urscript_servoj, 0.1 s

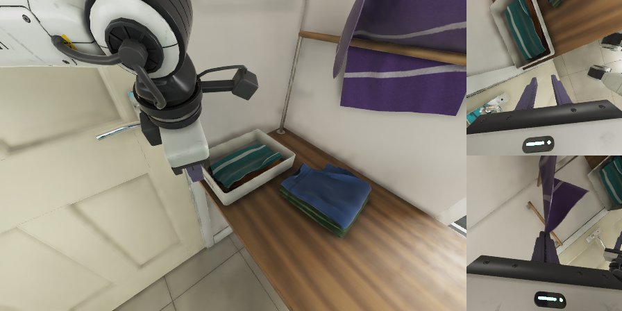R joints 145 68 -89 107 -76 61 -23, 481 -224 557, 83 48 -28, -52 51 -68, 2. L joints 116 27 -89 118 -84 95 20, 407 80 211, 34 6 -94, -88 -33 -34, 38. Torso joints 273. Base. Head 0 42. Camera 154 0 468, 74 0 -67, 0 -100 0
servoj([2.5245, 1.1876, -1.5560, 1.8700, -1.3208, 1.0607, -0.4043]) # right
rq_move(251) # right
servoj([2.0165, 0.4741, -1.5457, 2.0532, -1.4600, 1.6508, 0.3500]) # left
rq_move(179) # left
set_torso([0.273])
set_base([0.000, 0.000, 0.0000])
set_head([0.0002, 0.7336])

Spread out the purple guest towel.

servoj([2.5536, 1.1329, -1.5267, 1.8143, -1.2768, 1.1001, -0.2833]) # right
rq_move(255) # right
servoj([2.0164, 0.4752, -1.5455, 2.0541, -1.4600, 1.6502, 0.3498]) # left
set_head([-0.0022, 0.7327])
